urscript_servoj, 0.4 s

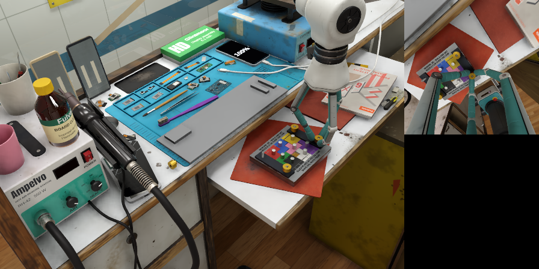R joints 127 44 -93 111 -79 93 43, 548 -108 751, 0 0 -100, -91 -41 1, 12, tips 0 -10 199, 11 7 200, -12 7 199. Torso joints 77. Base. Camera 235 498 1339, 57 -49 -65, -70 -71 -8
servoj([2.2241, 0.7596, -1.6150, 1.9300, -1.3860, 1.6232, 0.7448])
rq_move(238)
set_thumb([0.000, -0.010, 0.199])
set_index([0.011, 0.007, 0.200])
set_middle([-0.012, 0.007, 0.199])
set_torso([0.077])
set_base([0.000, 0.000, 0.0000])

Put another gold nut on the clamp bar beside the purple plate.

servoj([2.2774, 0.7687, -1.6725, 1.9404, -1.3614, 1.5862, 1.7986])
rq_move(255)
set_thumb([0.000, -0.002, 0.197])
set_index([-0.003, 0.003, 0.195])
set_middle([0.000, -0.001, 0.194])
set_torso([0.076])
set_base([0.000, 0.000, 0.0001])
